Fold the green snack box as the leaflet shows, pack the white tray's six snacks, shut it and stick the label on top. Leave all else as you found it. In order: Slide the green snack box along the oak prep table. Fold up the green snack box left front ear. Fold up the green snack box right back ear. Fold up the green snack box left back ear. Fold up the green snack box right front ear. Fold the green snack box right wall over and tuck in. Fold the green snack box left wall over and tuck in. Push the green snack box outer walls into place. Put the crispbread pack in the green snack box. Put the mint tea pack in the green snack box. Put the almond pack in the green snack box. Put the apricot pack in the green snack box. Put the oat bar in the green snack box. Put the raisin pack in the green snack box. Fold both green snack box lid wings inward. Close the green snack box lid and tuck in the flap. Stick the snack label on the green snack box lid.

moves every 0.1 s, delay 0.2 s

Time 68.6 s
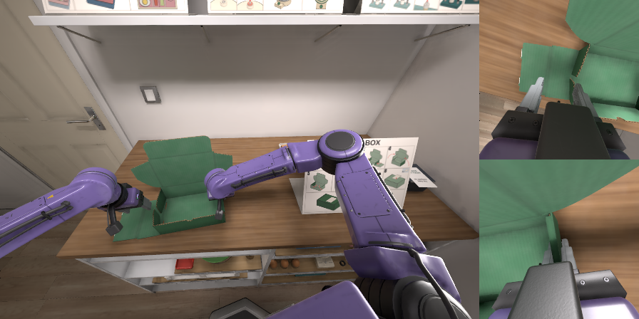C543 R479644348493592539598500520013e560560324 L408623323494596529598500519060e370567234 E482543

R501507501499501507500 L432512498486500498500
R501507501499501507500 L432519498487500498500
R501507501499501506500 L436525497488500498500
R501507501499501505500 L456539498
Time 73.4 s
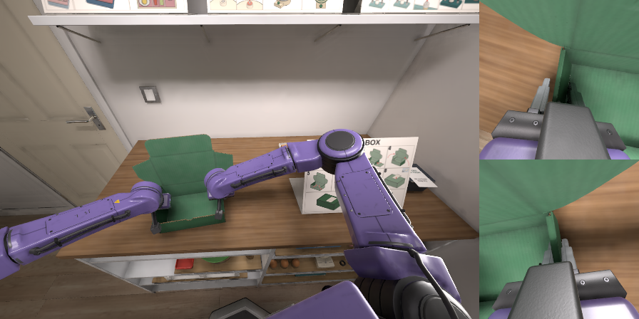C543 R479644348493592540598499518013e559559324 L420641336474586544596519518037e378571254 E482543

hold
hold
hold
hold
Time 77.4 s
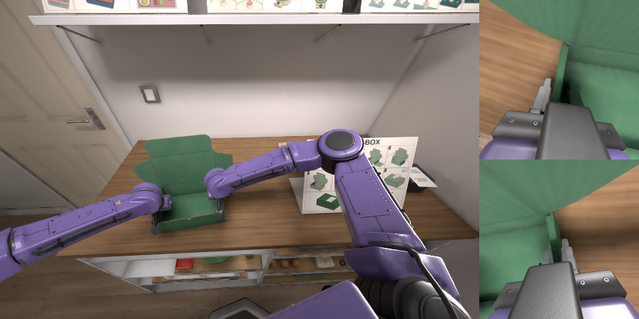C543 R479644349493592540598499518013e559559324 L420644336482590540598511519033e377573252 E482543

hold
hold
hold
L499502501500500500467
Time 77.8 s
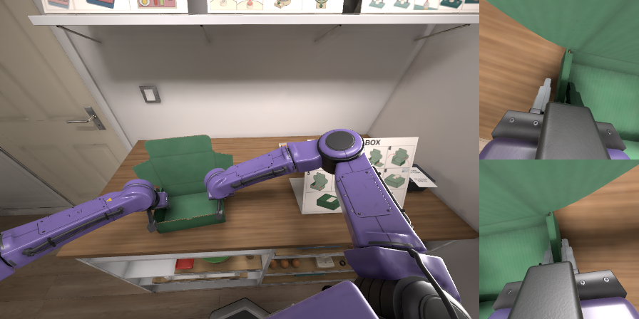C543 R479644348493592540598499518013e559559324 L421643336491591539598502519033e376573250 E482543

hold
hold
hold
hold
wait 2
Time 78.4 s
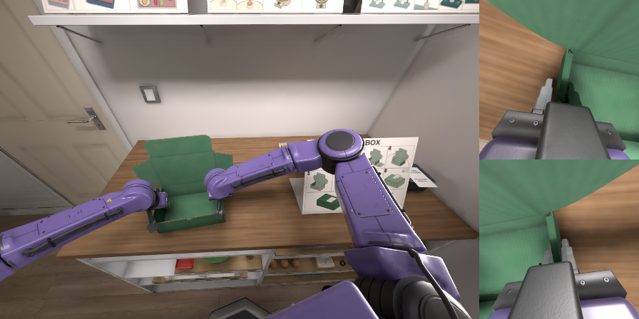C543 R479644348493592540598499518013e559559324 L421643336491591540598501519014e376573250 E482543

hold
R504503504500499499500 L504497502499499500500
R512494510500497499500 L512491505499497500500
R524490519500494499500 L526489508499494500500
R536490528500491499500e540500494 L539490511500492501500e521494532
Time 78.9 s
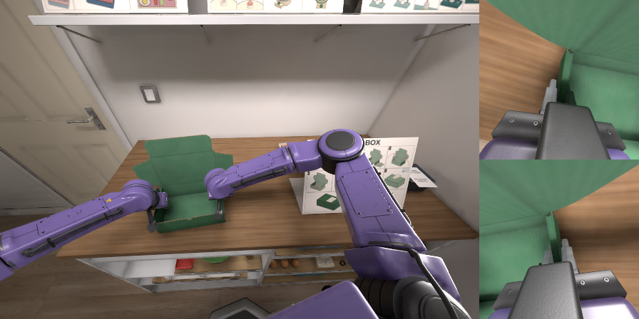C543 R480644349493592539598500519013e560559324 L421643337492591540598501519013e377573250 E482543

R544494532500490499500e546506492 L549494512500490501500e528496539
R547498535500489499500e547509490 L552497513500489501500e534498542
R546503534500490499500e543511489 L551502513500489500500e537499540
R542510532501490499500 L547510513500490500500e538503536
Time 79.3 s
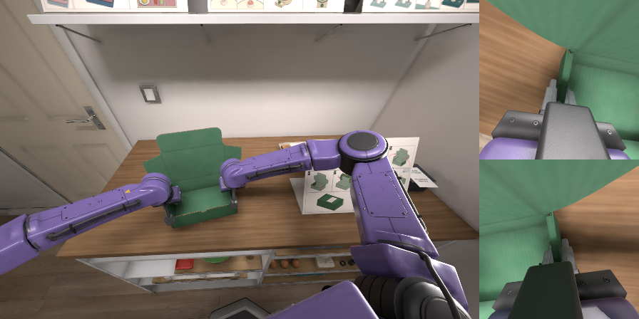C543 R491641357489592538596500528013e571559322 L433640340488592538596501528013e382571258 E482543

R533513524501493499500 L537512509501492500500
R520510514 L523510505
R509505506501498499523 L509505502500498500523
hold
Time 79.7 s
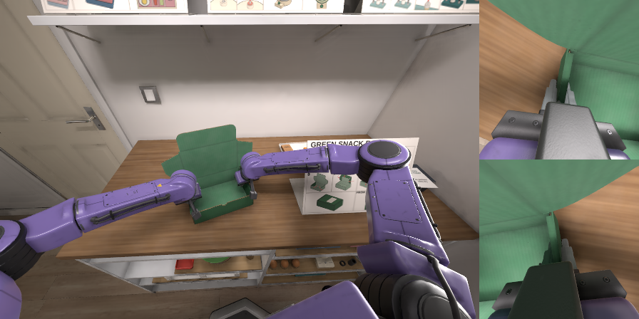C543 R503644367485592537593500538013e584564318 L448643343484592536593501538013e394572270 E482543

hold
L501501500500500500500
R502490496 L503489495
R505472488499501500500 L506469487
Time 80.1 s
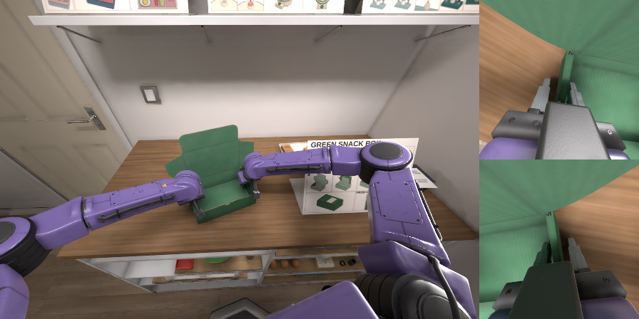C543 R505645368485592537592499539036e586564318 L450644344484592536592501539036e397573271 E482543

R507454481e519483487 L507450479500501499500e490473491
R509444477 L507438475e488469487
R508444476498502500524 L499438471499502499524
R504447477496504500500 L486444469498503499500
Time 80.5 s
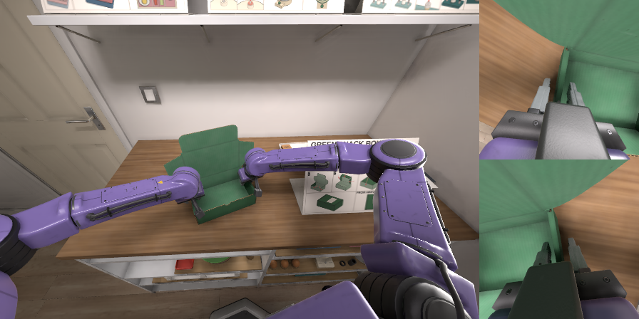C543 R507633363485592537592500538036e591560315 L451631339484592537592500538036e394565269 E482543

R498454478493508500500 L470453466496505499500
R491461477490512499500 L459459463495506498500e462487453
R486466475487515498500 L461468468495505498500
R483468475486517498500e476476504 L474481478
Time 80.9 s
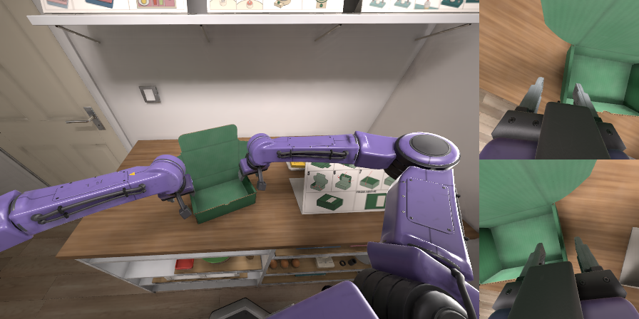C543 R507618356487594532595502532060e592552312 L444614328487593535594500534060e385557258 E482543

R486474479488514499500e480480502 L488492490498502500500
R492484487492509499500e487488501
hold
hold
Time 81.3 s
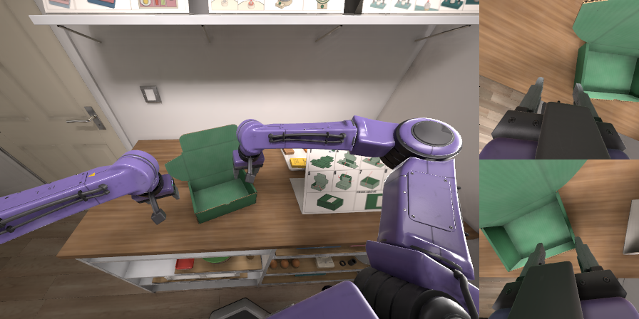C543 R503609350493597522599503517060e588546313 L439609323490594533595499531060e380556251 E482543

hold
hold
hold
hold
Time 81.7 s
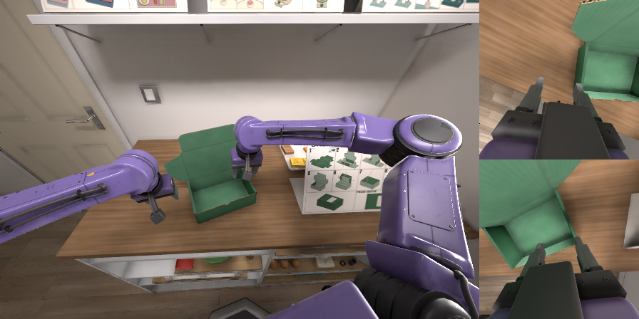C543 R503608348494598520599503515060e586544312 L438609323489594533595500531060e380556251 E482543

L501500500
R501499500
L500499499
hold
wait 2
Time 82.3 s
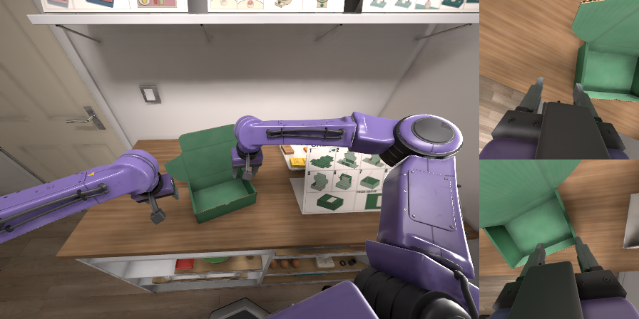C543 R503608348494598520599503515060e586544312 L439609323489594533595500531060e380556251 E482543

hold
R499500499e496484494
Re490468488
Re484455481
Re479451477
R501500500e474451473
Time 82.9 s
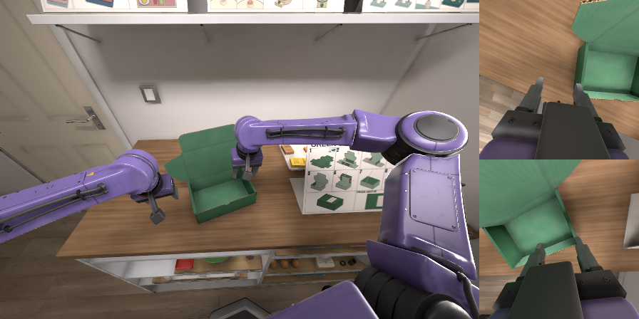C543 R503608348494598520599503515060e584541311 L438609323489594533595500531060e380556251 E482543

Re470453471
Re465456469
Re462460468
Re458464468
